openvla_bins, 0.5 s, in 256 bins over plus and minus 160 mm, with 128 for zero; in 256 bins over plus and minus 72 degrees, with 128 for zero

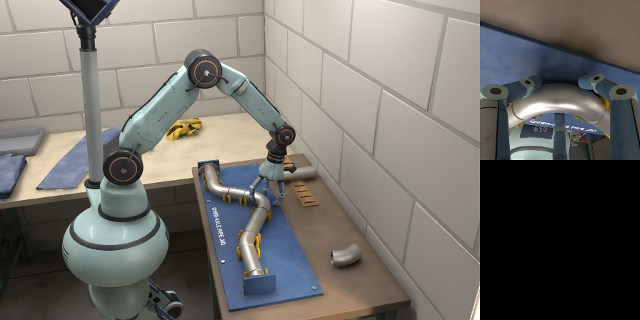R 88 138 1532, -21 91 35, -1 36 -93, 65, tips 0 -38 146, 33 19 146, -40 22 147. Base. Camera 861, -4 -89 -46

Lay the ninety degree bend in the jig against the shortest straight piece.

132 98 115 129 129 126 114 128 128 128 128 128 128 130 127 128 128 128 128
